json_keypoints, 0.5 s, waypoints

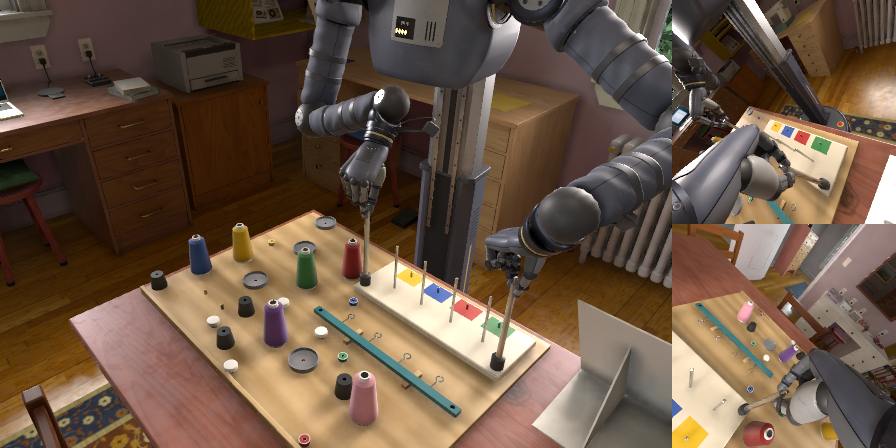R 313 31 220, 0 1 -100, 100 7 0, 1, tips 13 35 124, 16 57 125, 7 46 63, -10 43 56, -22 42 51. L 352 367 219, 0 0 -100, 64 77 0, 1, tips 15 -36 124, 16 -58 126, 6 -45 63, -10 -43 56, -22 -42 51. Base. Camera 1048 582 746, -65 -56 -52, -65 76 -1
{"right": {"points": [313.0, 30.1, 339.5, 303.0, 30.4, 219.5, 323.9, 31.9, 219.6], "thumb": [12.5, 35.2, 124.4], "index": [16.5, 56.8, 125.4], "middle": [6.8, 45.6, 62.8], "ring": [-10.0, 42.6, 55.6], "little": [-21.9, 41.8, 50.7]}, "left": {"points": [351.7, 367.2, 339.4, 358.2, 375.1, 219.4, 345.1, 359.3, 219.4], "thumb": [14.8, -35.9, 124.4], "index": [15.7, -57.8, 126.0], "middle": [6.2, -45.1, 63.2], "ring": [-10.0, -43.0, 56.1], "little": [-22.0, -41.7, 50.8]}, "base": [0.0, 0.0, 0.000]}

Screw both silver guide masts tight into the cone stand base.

{"right": {"points": [313.7, 32.2, 339.6, 298.6, 31.6, 219.6, 328.2, 33.1, 219.6], "thumb": [14.3, 30.1, 124.7], "index": [15.8, 62.4, 125.5], "middle": [6.8, 44.1, 65.8], "ring": [-9.9, 41.1, 59.6], "little": [-21.9, 40.8, 52.7]}, "left": {"points": [352.8, 367.9, 340.1, 362.2, 378.5, 220.1, 343.7, 357.2, 220.1], "thumb": [14.7, -30.5, 124.5], "index": [15.6, -61.4, 125.2], "middle": [6.1, -45.1, 63.1], "ring": [-10.1, -42.4, 56.0], "little": [-21.4, -41.8, 51.3]}, "base": [0.1, 0.0, 0.000]}
